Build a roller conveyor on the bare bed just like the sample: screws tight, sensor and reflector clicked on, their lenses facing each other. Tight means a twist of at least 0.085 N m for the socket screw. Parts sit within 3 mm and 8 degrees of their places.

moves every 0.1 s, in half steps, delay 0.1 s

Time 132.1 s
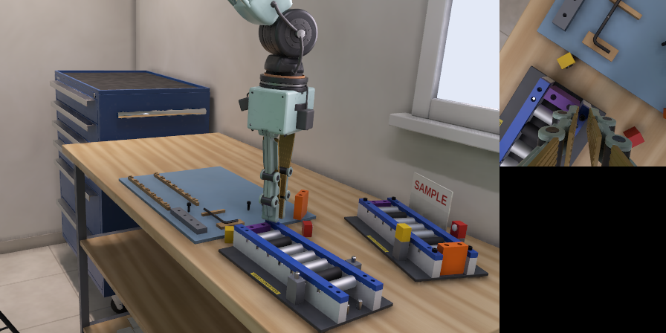C516 R514589483500600500538500592015e427433449

R500500500500416500500
R500500500500416500500
R500500500500416500500
R500500500500416500500
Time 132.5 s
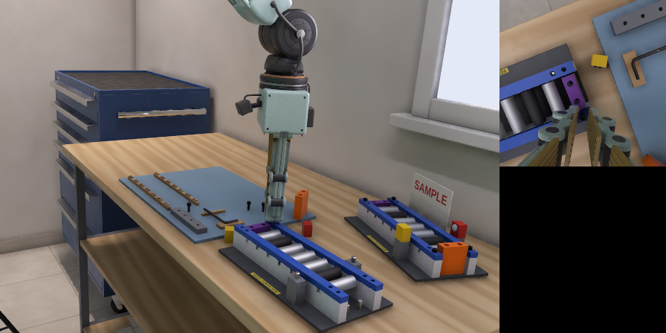C516 R514589483500600500477500597015e427433449

R500500500500416500500
R500500500500416500500
R500500500500416500500
R500500500500416500500
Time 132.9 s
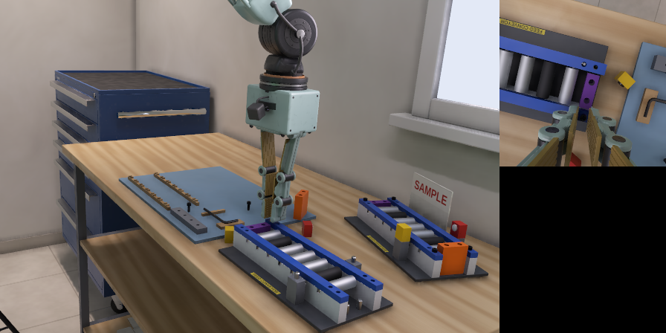C516 R514589483500600500430500571015e427433449

R500500500500416500500
R500500500500416500500
R500500500500418500500
R500500500500418500500
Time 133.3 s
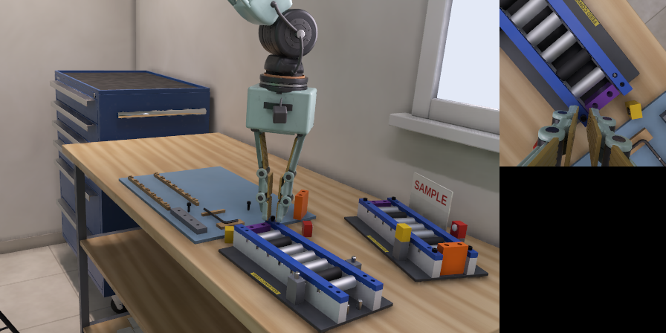C516 R514589483500600500401500516015e427433449

R500500500500416500500
R500500500500416500500
R500500500500416500500
R500500500500416500500
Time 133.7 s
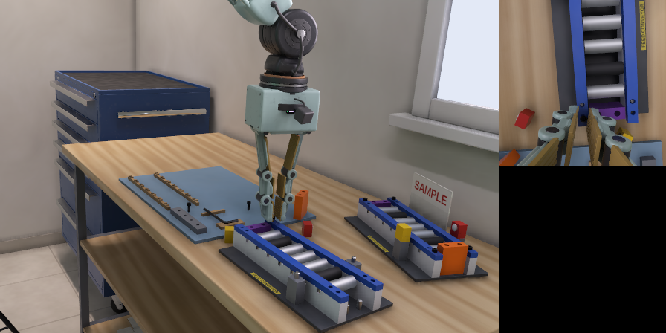C516 R514589483500600500414500449015e427433449

R500500500500416500500
R500500500500416500500
R500500500500416500500
R500500500500416500500
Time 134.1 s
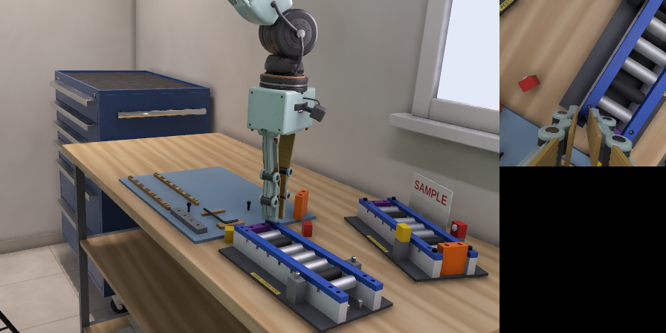C516 R514589483500600500453500412015e427433449

R500500500500416500500
R500500500500424500485
R500500500500454500500
hold
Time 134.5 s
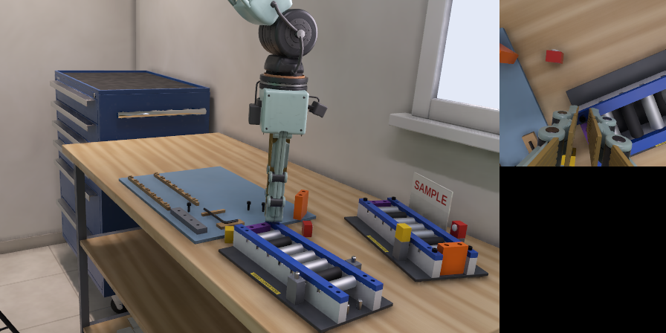C516 R514589483500600500516500401013e427433449

hold
R500500500500508500500
R500500500500538500500
R500500500500568500500
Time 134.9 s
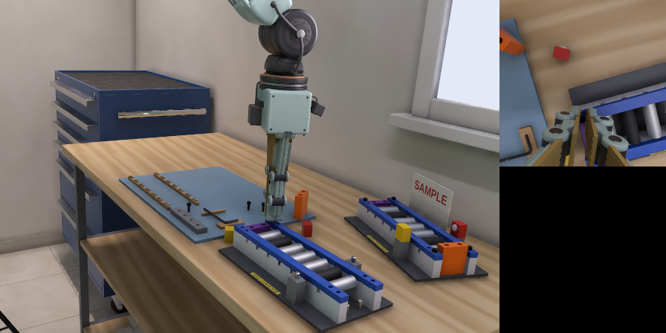C516 R514589483500600500516500401008e427433449

R500500500500582500500
R500500500500582500500
R500500500500582500500
R500500500500584500500
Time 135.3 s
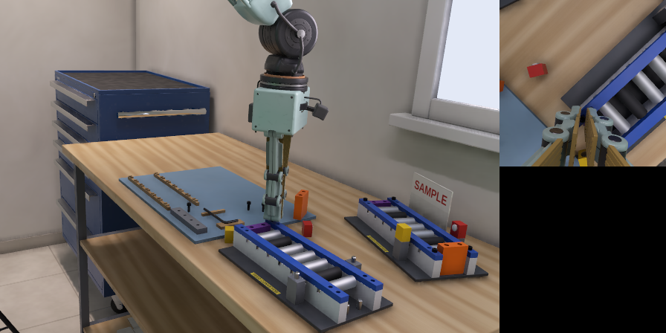C516 R514589483500600500456500410008e427433449

R500500500500584500500
R500500502500582500500
R501500502500582500500
R501500502500584500500
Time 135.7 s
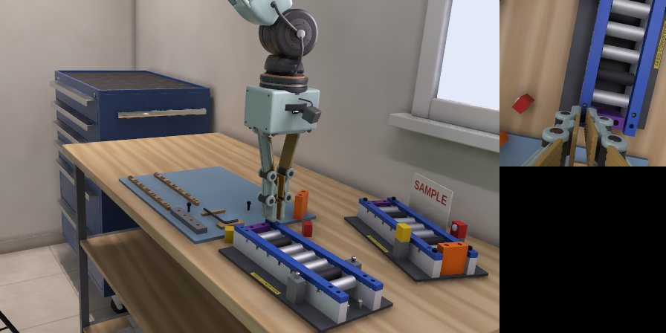C516 R514589483500600500412500453008e427433449

R501500502500584500500
R501500502500582498500
R501500502500582498500
R501500502500584500500
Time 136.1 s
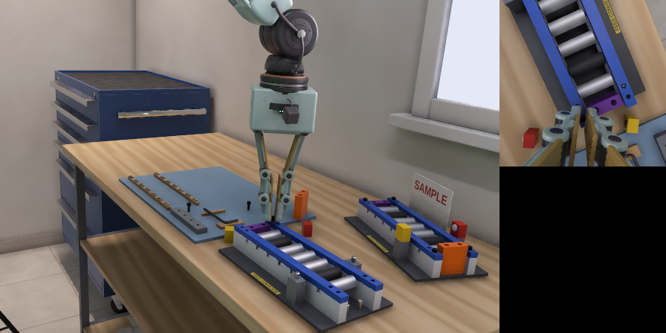C516 R514589483500600500401500512008e427433449

R503500503502584500500
R503500503502582500500
R502500500500582498500
R503500503500582498500
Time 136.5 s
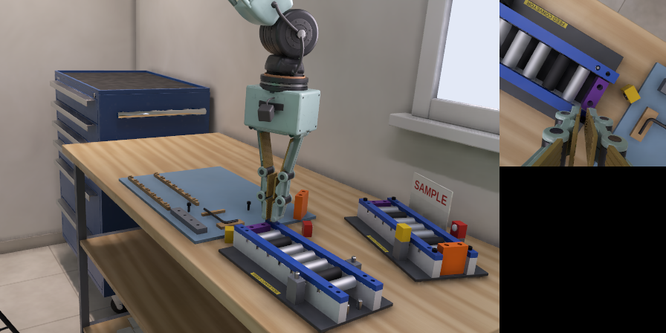C516 R514589483499600500426499568008e427433449

R503500503500584498500
R504500501500584500500
R504500501500582500500
R504500501500582498500
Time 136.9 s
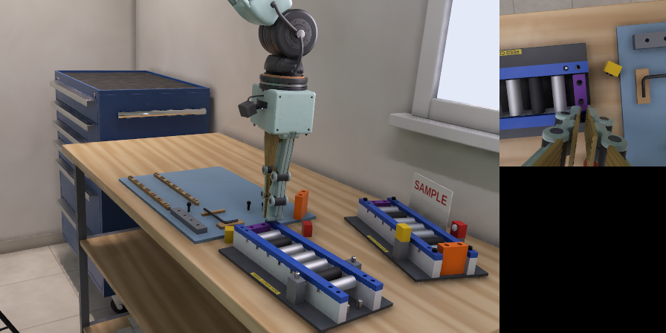C516 R514589483499600499479500598008e427434449

R504500501501584496500
R504500501500584498500
R504500501500582500500
R504500501500582500500
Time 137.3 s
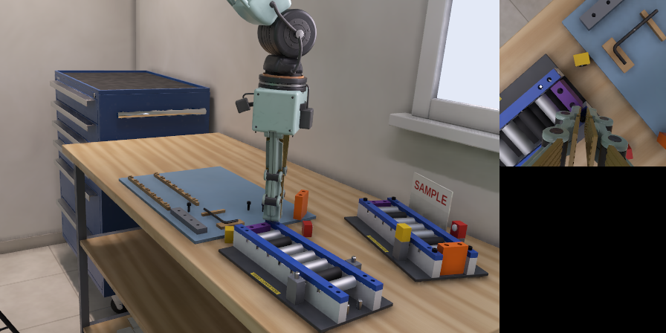C516 R514589483500600500540500592008e427433449

R502500500500582498500
R502500499500582498500
R502500499500584498500
R502500499500584500500
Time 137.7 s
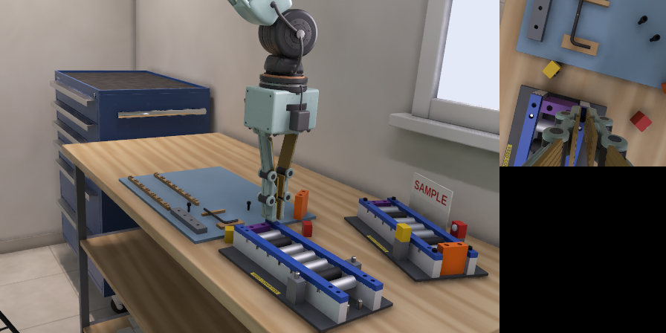C516 R514589483500600500581500559008e427433449

R502500499500584500500
R502500499500582500500
R502500499498582500500
R502500499498582500500
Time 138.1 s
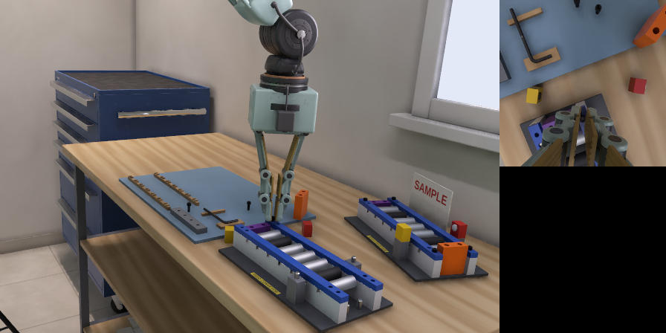C516 R514589483500600500600500493008e427433449

R502500499500584498500
R500500498500584498500
R500500498500582500500
R502500500498572501500
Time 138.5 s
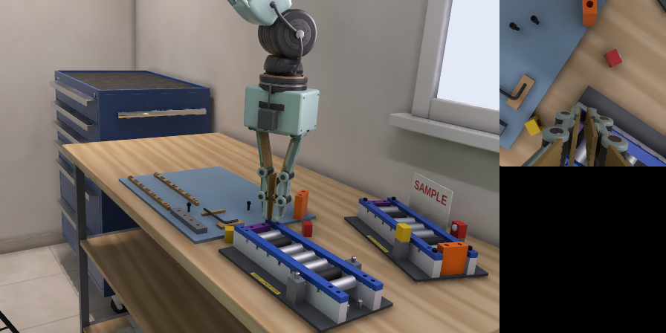C516 R514589483500600501582500443008e427433448

R500500498500548500500
R500500500500526498510
R500500498500510498507
hold
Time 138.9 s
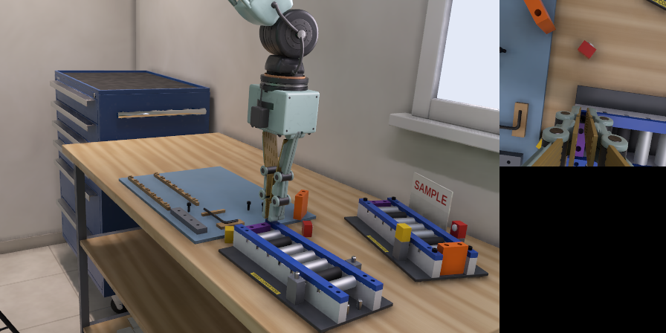C516 R514589483500600500553500415008e427433449

hold
hold
hold
hold
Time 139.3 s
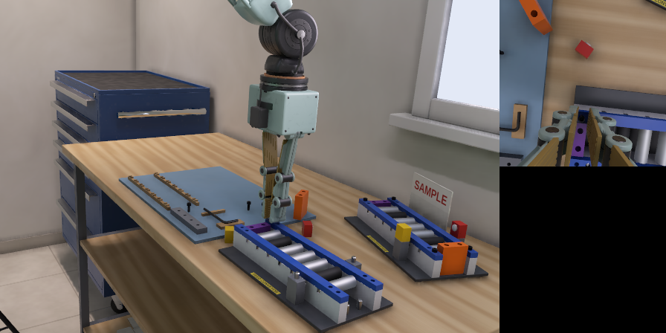C516 R514589483500600500554500416015e427433449

hold
R500500502500466500500
R500500500500430500500
R500500500500416500500
R500500500500416500500
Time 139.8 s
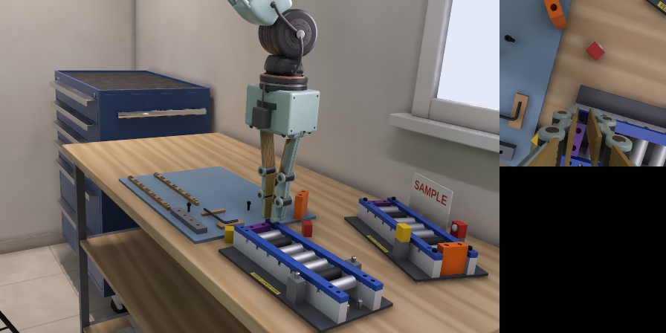C516 R514589483500600500578500437015e427433449

R500500500500416500500
R500500500500416500500
R500500500500416500500
R500500500500416500500
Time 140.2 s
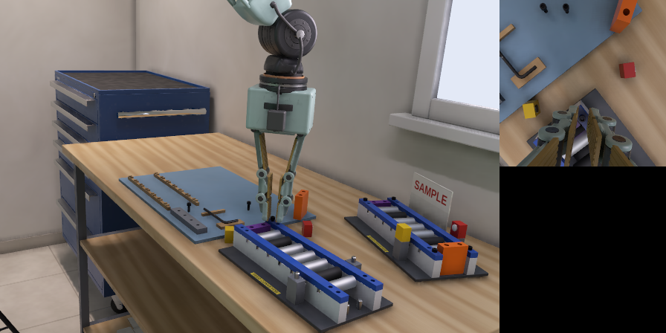C516 R514589483500600500600500494015e427433449

R500500500500416500500
R500500500500416500500
R500500500500416500500
R500500500500416500500
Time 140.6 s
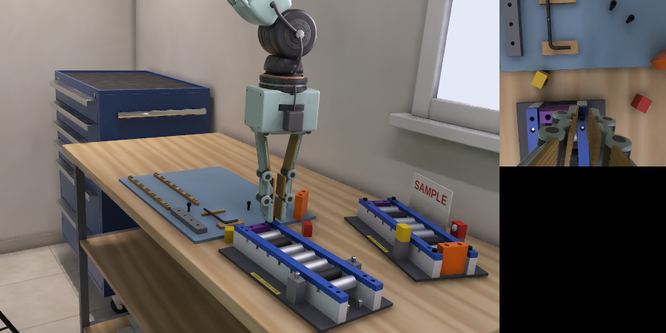C516 R514589483500600500584500554015e427433449

R500500500500416500500
R500500500500416500500
R500500500500416500500
R500500500500416500500
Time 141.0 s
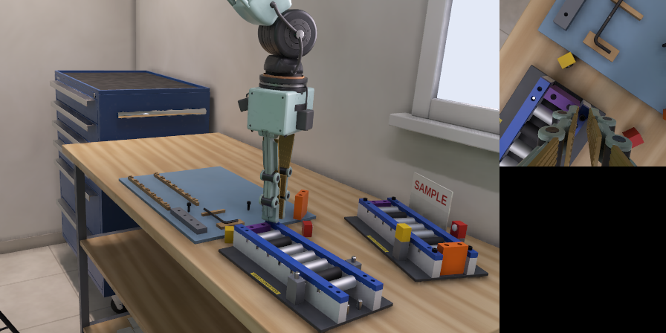C516 R514589483500600500544500590015e427433448

R500500500500416500500
R500500500500416500500
R500500500500416500500
R500500500500416500500
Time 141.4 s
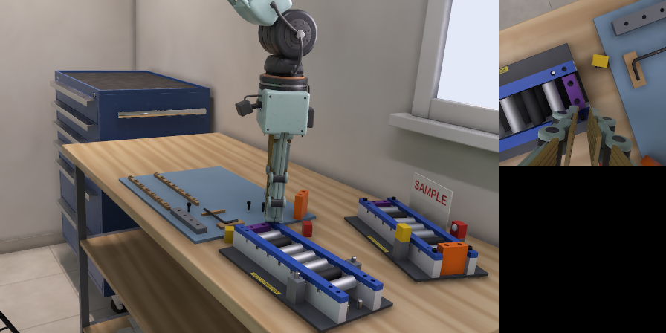C516 R514589483500600501475500597015e427433448

R500500500500416500500
R500500500500416500500
R500500500500416500500
R500500500500416500500
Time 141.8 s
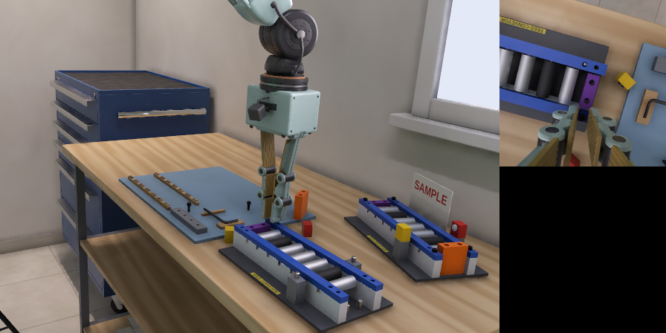C516 R514589483500600501428499570015e427433448

R500500500500416500500
R500500500500418500500
R500500500500416500500
R500500500500416500500
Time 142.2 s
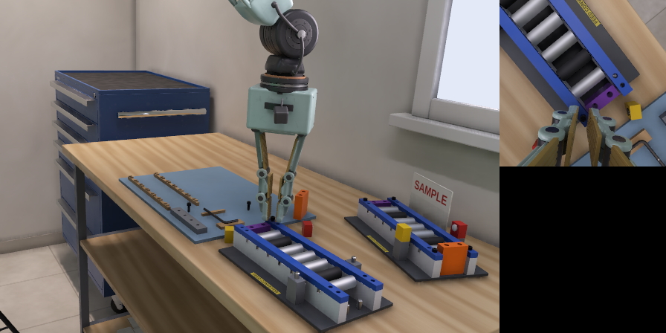C516 R514589483499600500400499508015e427433448

R500500500500416498500
R500502500500416498500
R500500500500416500500
R500500500500416500500
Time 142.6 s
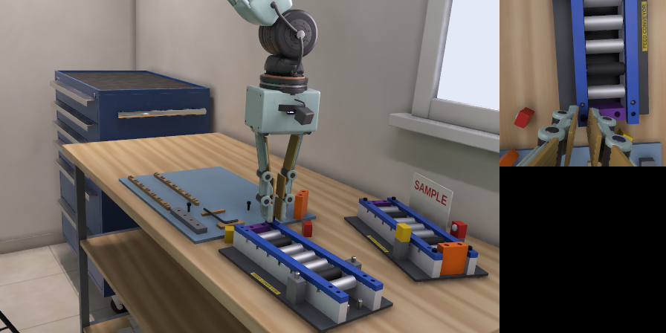C516 R514589483500600500411500454015e427433448

R500500500500416500500
R500500500500416500500
R502500500500416500500
R500500500500416500500
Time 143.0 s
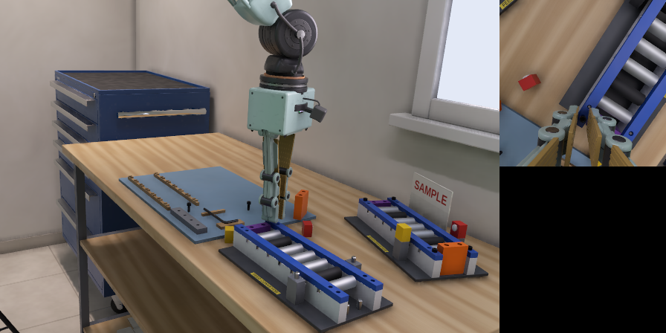C516 R514589483500600500455500411015e427433449

R500500500500418500500
R500500500500428500485
R500500500500458500500
R500500500500486500500
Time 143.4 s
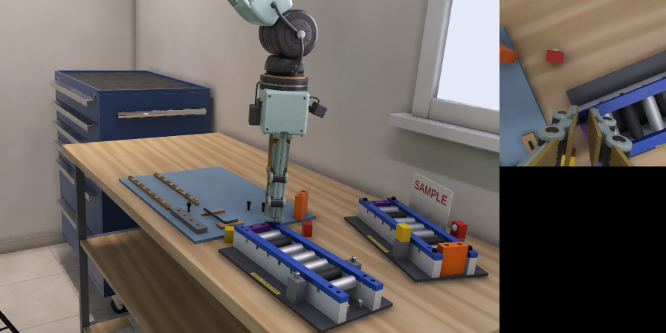C516 R514589483500600500516500401015e427433449

hold
R500500500
hold
hold
hold
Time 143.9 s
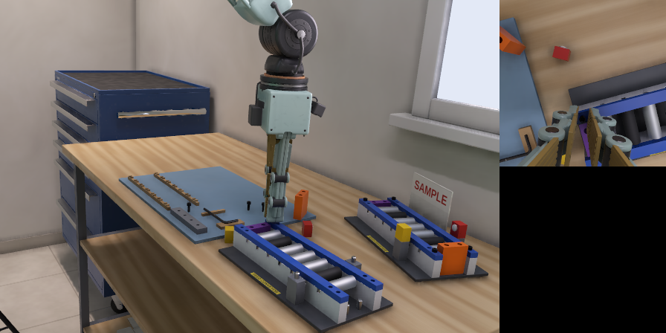C516 R514589483500600500518500402011e427433449

hold
hold
R500500500500510500500
R500500500500540500500
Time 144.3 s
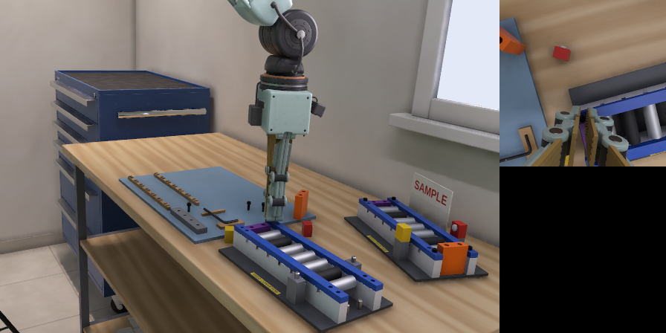C516 R514589483500600500517500402008e427433449

R500500500500570500500
R500500500500582500500
R500500500500582500500
R500500500500582500500
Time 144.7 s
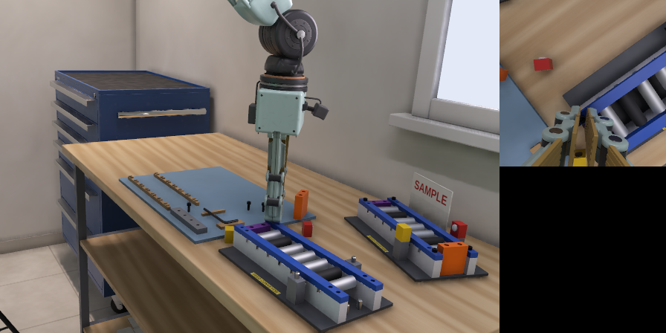C516 R514589483500600500468500405008e427433449

R500500500500584500500
R500500502500584500500
R500500502500582500500
R501500502500582500500
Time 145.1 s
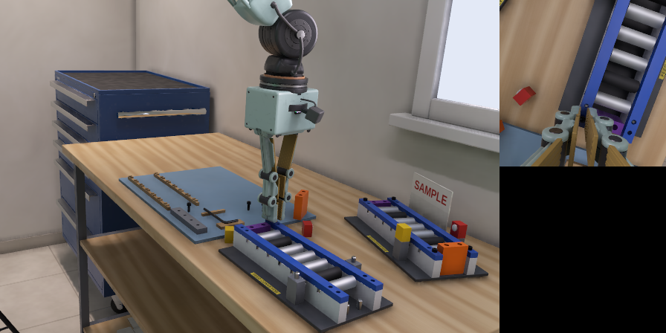C516 R514589483500600500424500435008e427433448

R501500502500582500500
R501500502500584500500
R501500502500584500500
R501500502502582499500
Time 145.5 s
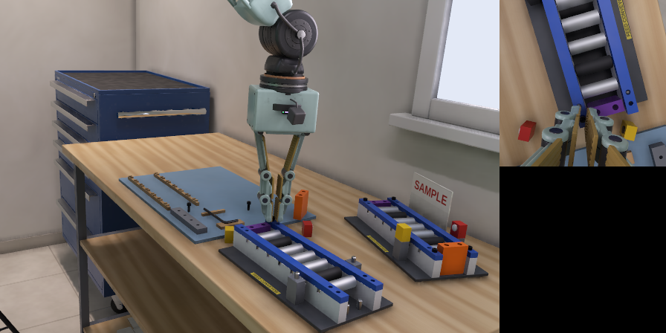C516 R514589483500600499400500499008e427434449

R501500502500582498500
R501500502500584500500
R503500503500584500500
R503500503502582499500
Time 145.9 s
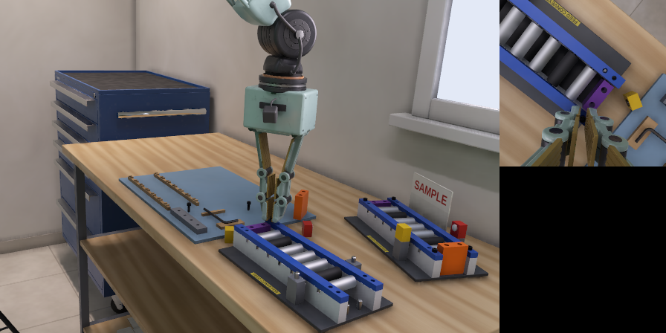C516 R514589483499600499418500557008e427434449

R501500502502582499500
R502500500500582500500
R502500500500584500500
R502500500500584498500
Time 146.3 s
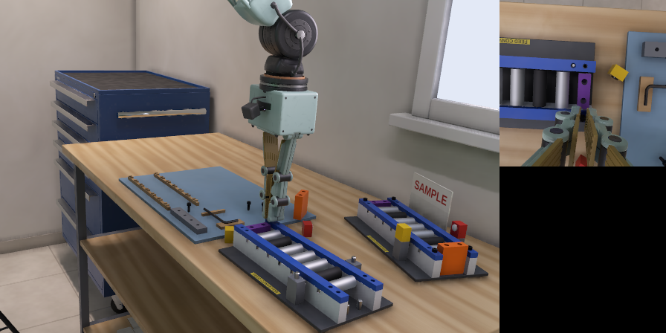C516 R514589483499600500466500594008e427433449

R502500500500582498500
R502500500500582500500
R502500500500582500500
R502500500502584499500
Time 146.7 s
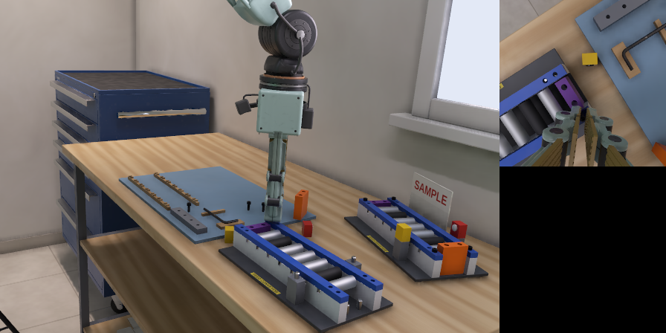C516 R514589483500600499519501598008e427433449

R502500500502584499500
R502500500500582500500
R502500500500582500500
R502500500500582500500
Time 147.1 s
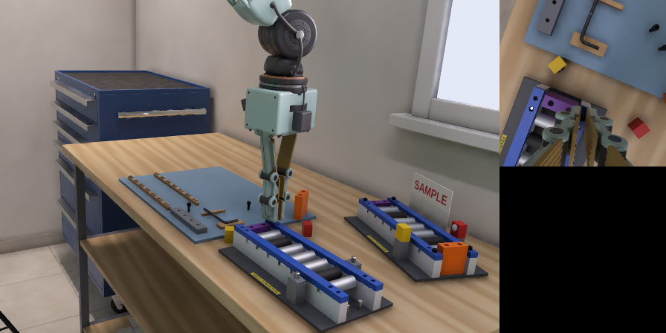C516 R514589483500600500572500569008e427433448

R502500500500584498500
R502500500500584500500
R502500500500582498500
R502500500500582498500
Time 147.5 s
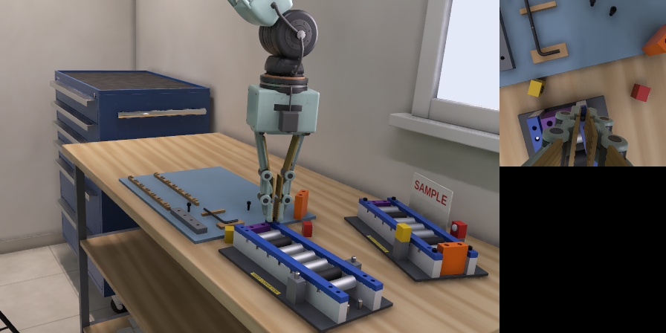C516 R514589483500600500599501514008e427433449

R502500500500584498500
R502500500500584500500
R502500500500582500500
R502500500500582500500
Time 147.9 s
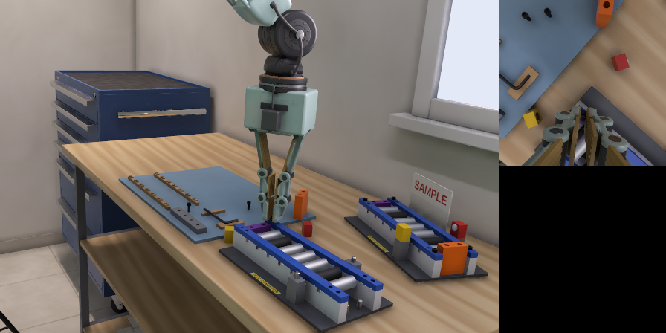C516 R514589483500600500589500454008e427433449

R502500500500572498500
R502500500500546498500
R502500500500522500510
R502500500500508500507
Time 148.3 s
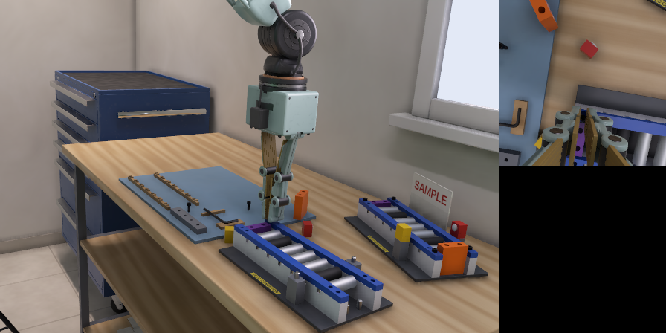C516 R514589483500600500557500418008e427433449

hold
hold
hold
R500500500
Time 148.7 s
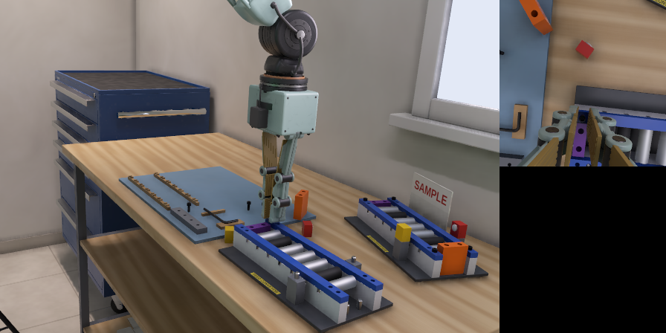C516 R514589483500600500553500415015e427433449

hold
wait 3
R500500500500466500500
R500500500500430500500
R500500500500416500500
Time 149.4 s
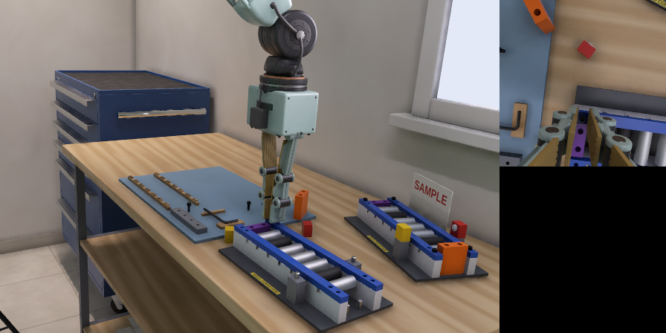C516 R514589483500600500567500425015e427433449

R500500500500416500500
R500500500500416500500
R500500500500416500500
R500500500500416500500
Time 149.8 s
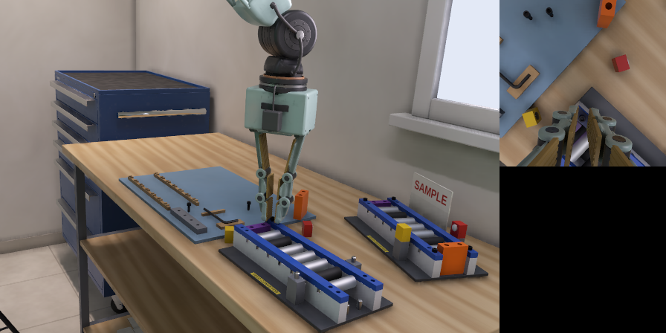C516 R514590483500600500596500471015e427433449

R500500500500416500500
R500500500500416500500
R500500500500416500500
R500500500500416500500
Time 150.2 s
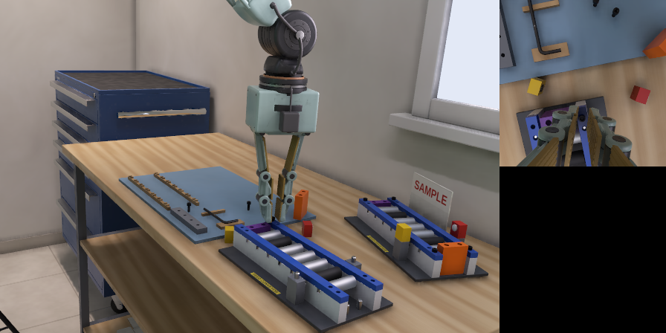C516 R514590483500600500592500540015e427433449

R500500500500416500500
R500500500500416500500
R500500500500416500500
R500500500500416500500
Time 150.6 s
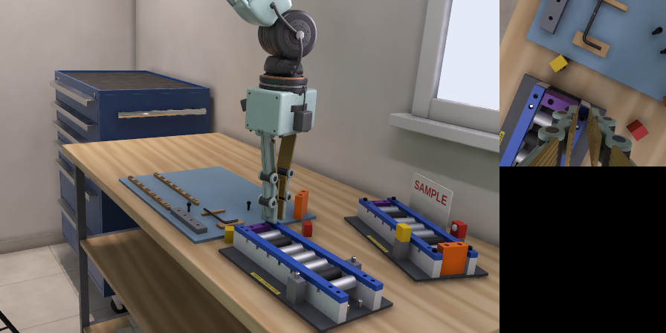C516 R514590483500600500551500586015e427433448

R500500500500416500500
R500500500500416500500
R500500500500416500500
R500500500500416500500
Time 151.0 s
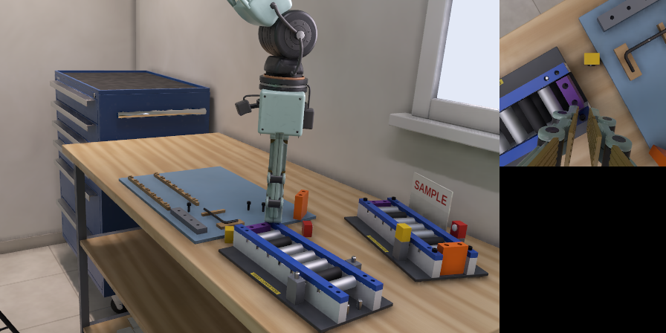C516 R514590483500600501491500600015e427433448

R500500500500416500500
R500500500500416500500
R500500500500416500500
R500500500500416500500
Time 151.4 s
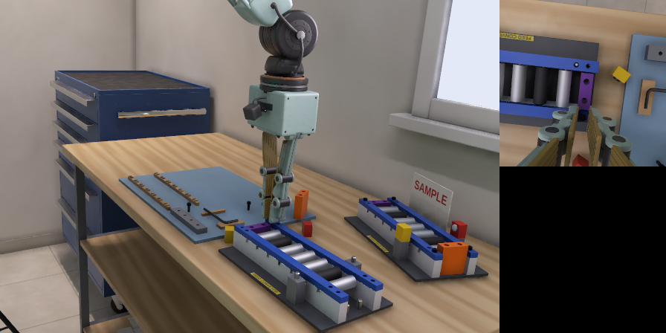C516 R514589483500600500434499575015e427433448

R500500500500416500500
R500500500500416500500
R500500500500416500500
R500500500500416498500
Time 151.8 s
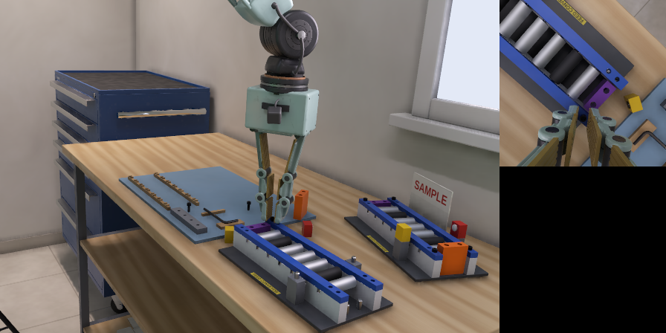C516 R514589483499600500403499523015e427434448

R500500500500416498500
R500500500500416500500
R500500500500416500500
R500500500500418500500
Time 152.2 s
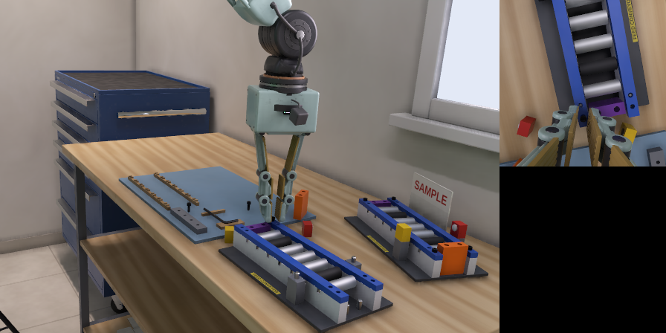C516 R514589483500600500408500461015e427433448

R500500500500418500500
R502500500500416500500
R500500500500416500500
R500500500500416500500
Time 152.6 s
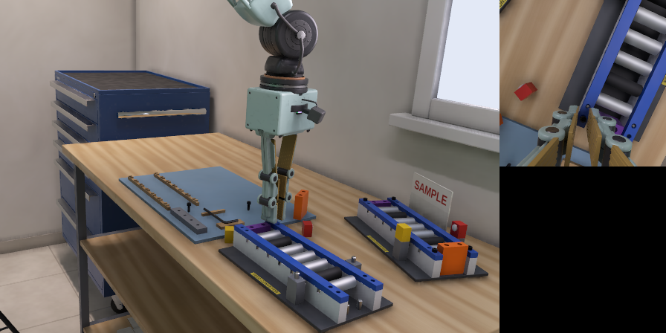C516 R514590483500600500447500415015e427433449

R500500500500416500500
R500502500500416500500
R500500500500426500485
R500500500500458500500
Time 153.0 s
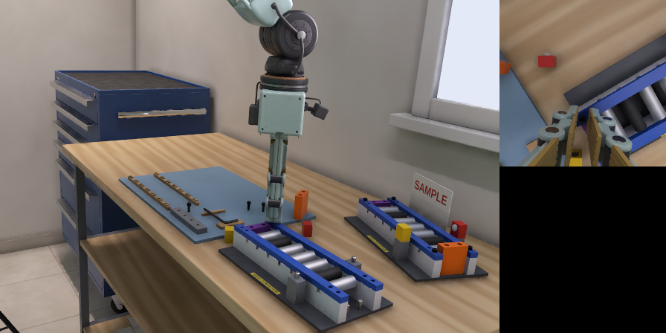C516 R514589483500600500506500400015e427433449

R500500500500486500500
hold
hold
hold
